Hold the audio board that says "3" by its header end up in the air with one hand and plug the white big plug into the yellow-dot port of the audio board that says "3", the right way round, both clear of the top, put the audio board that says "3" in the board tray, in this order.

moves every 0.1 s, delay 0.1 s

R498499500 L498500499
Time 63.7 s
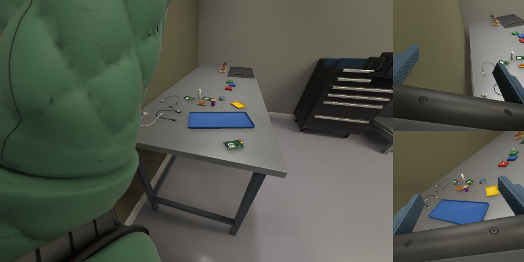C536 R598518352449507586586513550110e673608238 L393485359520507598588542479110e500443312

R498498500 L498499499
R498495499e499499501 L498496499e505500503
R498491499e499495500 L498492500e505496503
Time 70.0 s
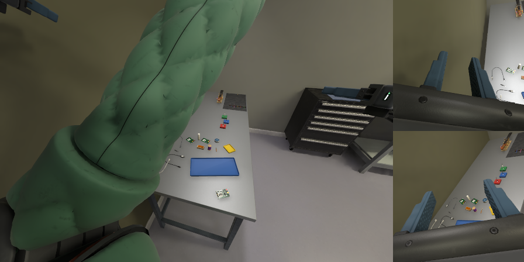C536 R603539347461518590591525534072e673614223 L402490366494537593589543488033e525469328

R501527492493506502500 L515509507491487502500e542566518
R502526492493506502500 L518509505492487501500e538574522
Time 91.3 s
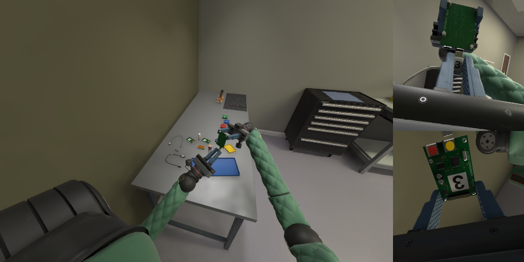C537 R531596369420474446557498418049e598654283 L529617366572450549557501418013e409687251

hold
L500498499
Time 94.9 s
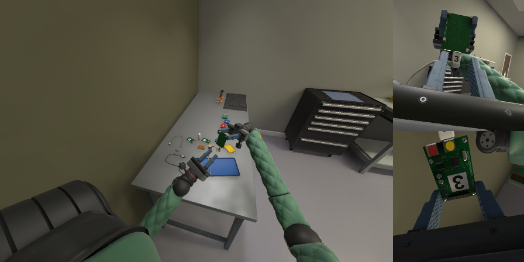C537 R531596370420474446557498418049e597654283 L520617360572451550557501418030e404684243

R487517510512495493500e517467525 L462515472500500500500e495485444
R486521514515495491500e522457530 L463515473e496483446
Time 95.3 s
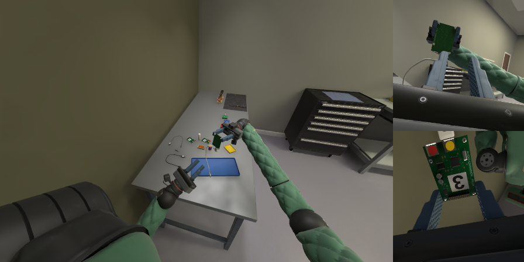C536 R526605375423492437563506422049e603643291 L504623349572451550557501418030e400677220

R485525515516495490500e511451531 L490504491e501496489
R486524514516495490500e508451529 Le501501500
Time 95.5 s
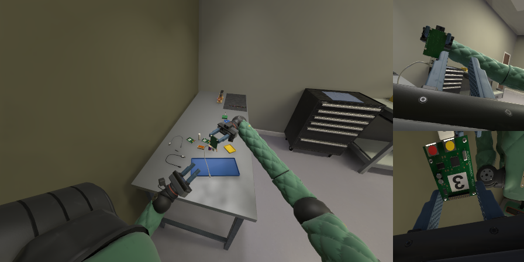C536 R522610379425504434566510426049e607633298 L501625347572451550557501418030e399674212

R489524513516494490500e505451527
R491526512517494490500e502452526
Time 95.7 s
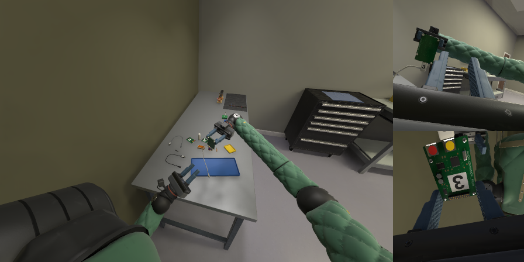C536 R519616382429517432570513430049e609624303 L500625346572451550557501418030e399673211

R494526511517495490500e500458521 L500498498
R497527509516495490500e495471516
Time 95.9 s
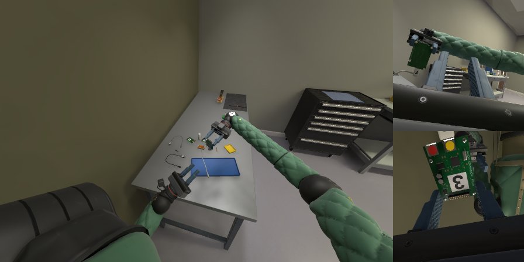C537 R518622385434530431574516435049e610614308 L500625346572451550557501418030e399673210

R500527507516494490500
R503529507516494490500
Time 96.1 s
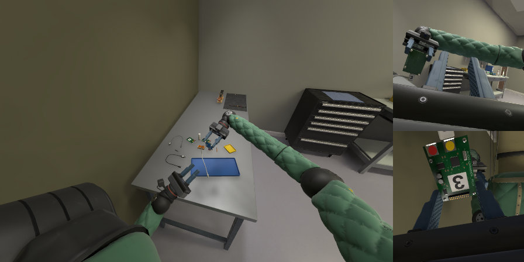C536 R517628387439542433578518440049e610607311 L500625346572451550557501418030e399673210

R506528506516495491500
R508530504516495491500
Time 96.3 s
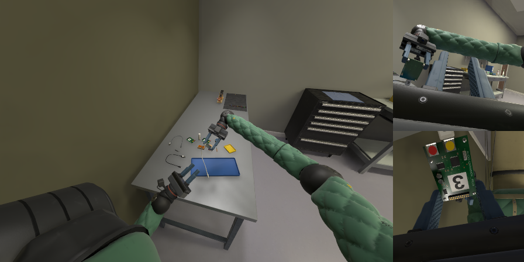C536 R518634389445553436582519445049e609604313 L500625346572451550557501418030e399673210

R512531502517494490500
R514530501517494490500
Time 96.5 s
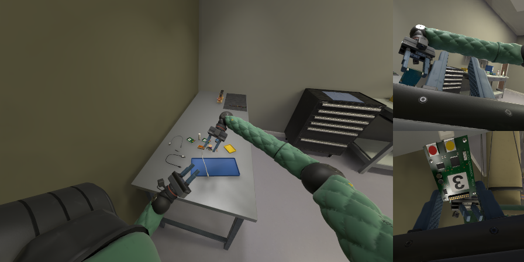C537 R520641390451564440585519451049e610603313 L501625346572451550557501418030e399673210

R516530500516494491500
R516531500516494491500
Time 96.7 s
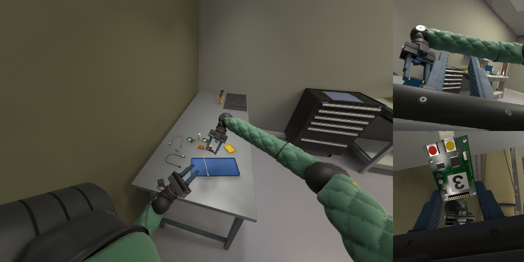C537 R523648390459574447589519457049e612601312 L500625346572451550557501418030e399673210

R516530501516494491500
R517529501516495491500
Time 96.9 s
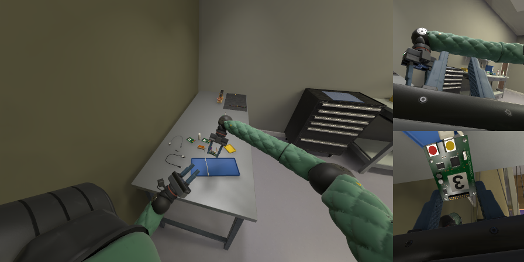C536 R526655391466582454591517463049e615601311 L500625346572451550557501418030e399673210

R517530501516495490500
R517530501516494490500
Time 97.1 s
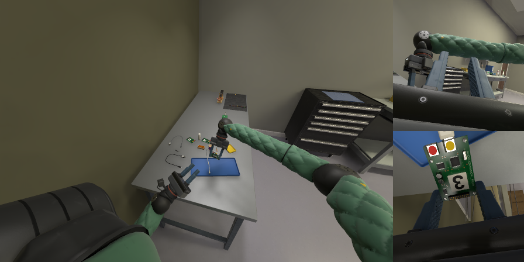C536 R530661391473589463594515469049e618600310 L500625346572451550557501418030e399673210

R517529501516494491500
R517530501516494491500
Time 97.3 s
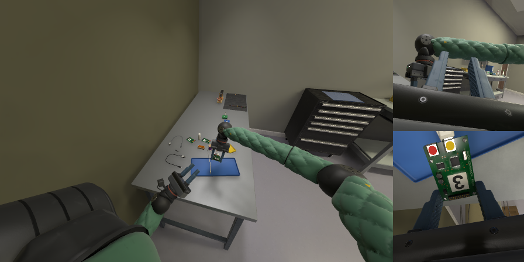C536 R533668392482594472596511475049e620600309 L500625346572451550557501418030e399673210

R519531501516495491500
R522534501515495491500
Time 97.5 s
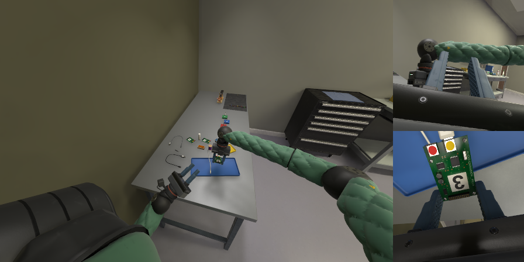C536 R537675392489598482598507480049e623600307 L500625346572451550557501418030e399673211

R525533500512496493500
R525530499508497495500
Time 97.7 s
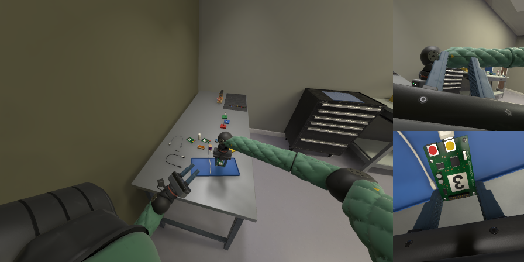C536 R542682393496600492599503484049e626600305 L500625346572451550557501418030e399673211

R520522498505498497500
R515515498504499498500
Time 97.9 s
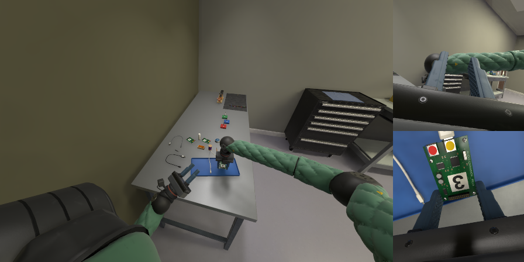C536 R546689393499600497599501486049e628602303 L500625346572451550557501418030e399673211

R508506498
hold
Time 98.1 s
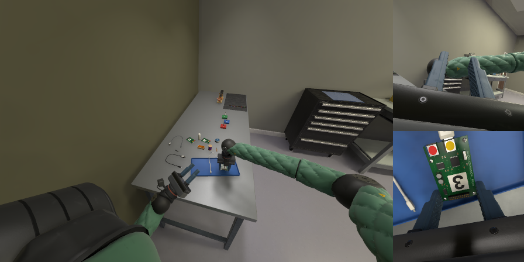C536 R549692393500600499599500486049e629603302 L500625346572451550557501418030e399673211

hold
hold
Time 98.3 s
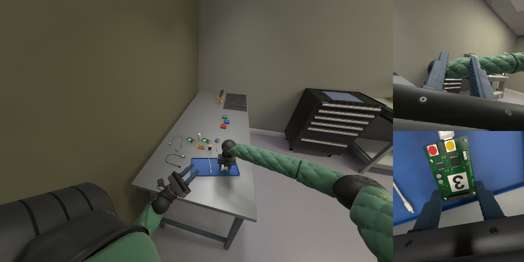C536 R549692392500600499599500486049e630603301 L500625346572451550557501418030e399673211

hold
hold
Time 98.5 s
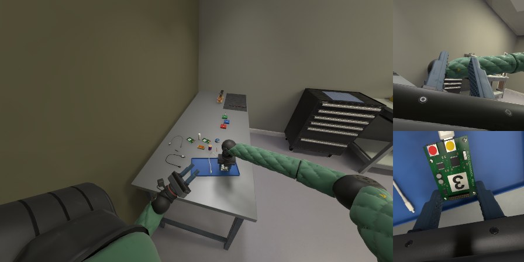C536 R549692392500600499599500486049e630603301 L500625346572451550557501418030e399673211

hold
hold
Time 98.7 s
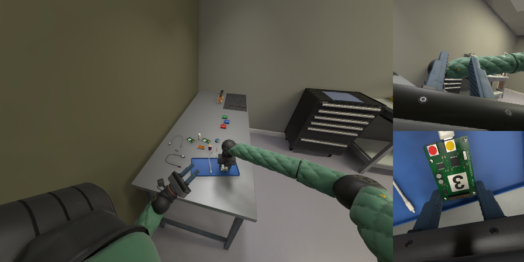C536 R549692392500600499599500486049e630603301 L500625346572451550557501418030e399673211

hold
hold
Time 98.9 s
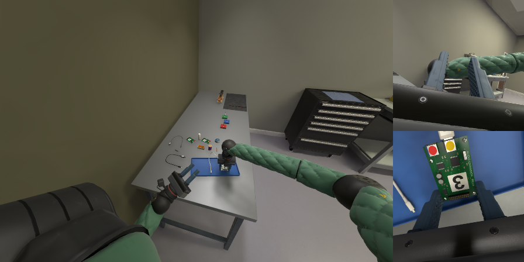C536 R549692392500600499599500486049e630603301 L500625346572451550557501418030e399673211

R500499499
hold
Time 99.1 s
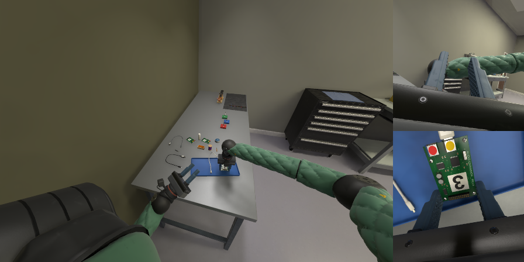C536 R549692392500600499599500486049e630603301 L500625346572451550557501418030e399673211

hold
hold
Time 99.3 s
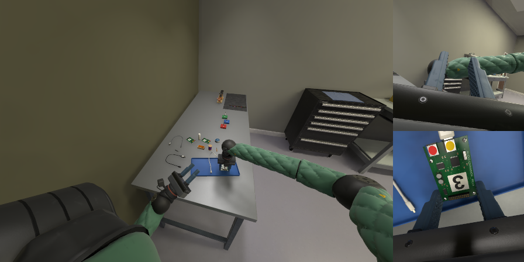C536 R549692393500600499599500486049e630603301 L500625346572451550557501418030e399673211

hold
hold
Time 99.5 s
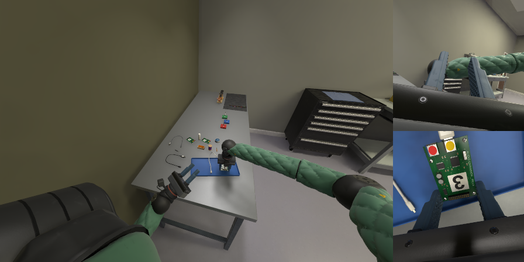C536 R549692393500600499599500486049e630603301 L500625346572451550557501418030e399673211

hold
hold
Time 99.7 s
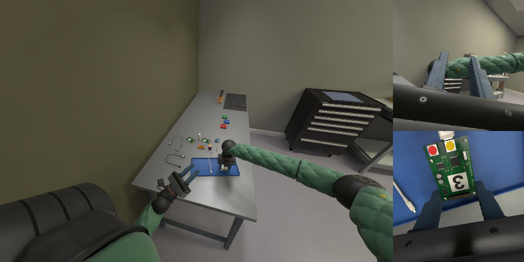C536 R549692393500600499599500486049e630603301 L500625346572451550557501418030e399673211

hold
hold
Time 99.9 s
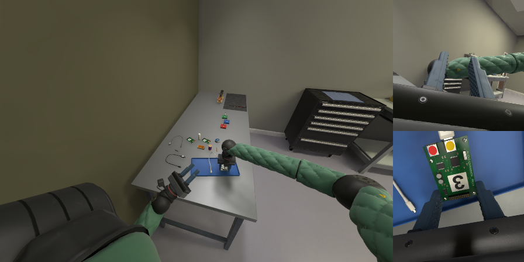C536 R549692393500600499599500486049e630603301 L500625346572451550557501418030e399673211

R501501498
R502505498
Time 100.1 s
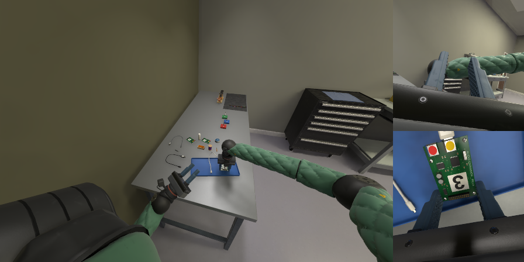C536 R549692393500600499599500486049e630603301 L500625346572451550557501418030e399673211

R502507498
R502507498
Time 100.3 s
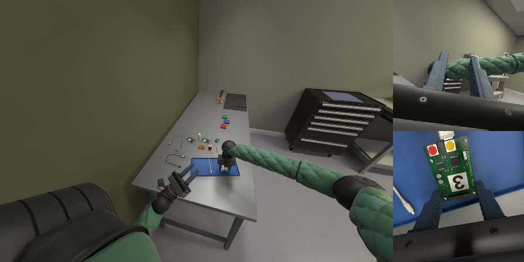C536 R550694392500600499599500486049e630604301 L500625346572451550557501418030e399673211

R502506497
R502506497
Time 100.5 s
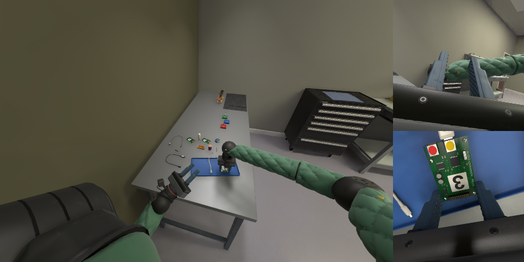C536 R550695392500600499599500486049e629605301 L500625346572451550557501418030e399673211

hold
hold
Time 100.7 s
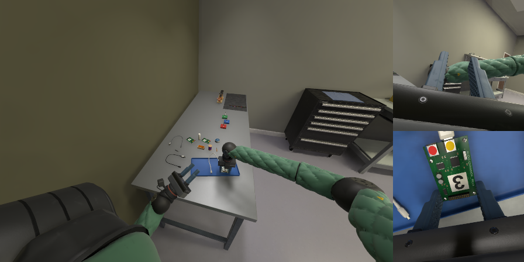C536 R550697392500600500599500486049e629606300 L500625346572451550557501418030e399673211

R501500499
hold
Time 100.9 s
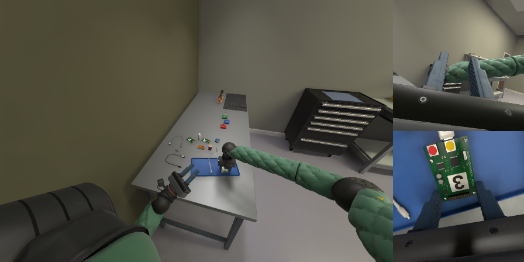C536 R550697392500600499599500486049e629606301 L500625346572451550557501418030e399673211

hold
hold
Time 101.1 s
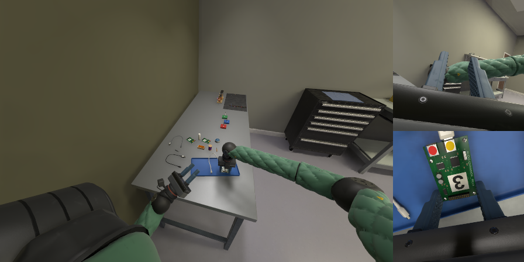C536 R551697392500600499599500486049e629606301 L500625347572451550557501418030e399673211

R501499499500500501513
R501498499
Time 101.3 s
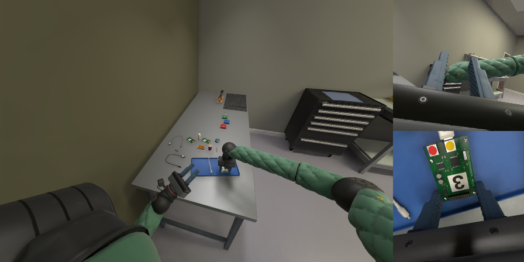C536 R551697392500600499599500486049e629606301 L500625347572451550557501418030e399673211

R501493498
R500486498
